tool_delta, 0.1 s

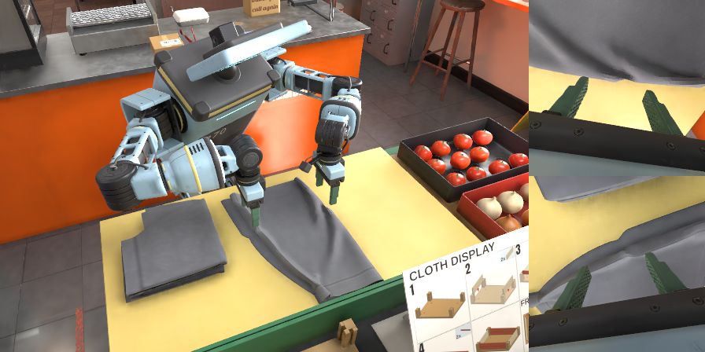R -63 787 794, 0 100 -1, -36 1 93, 78. L 162 793 881, 1 100 0, -34 0 94, 78. Base. Camera 1702, -2 64 77, 100 3 0

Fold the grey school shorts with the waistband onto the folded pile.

R499500502500500500500 L499500502500500500500
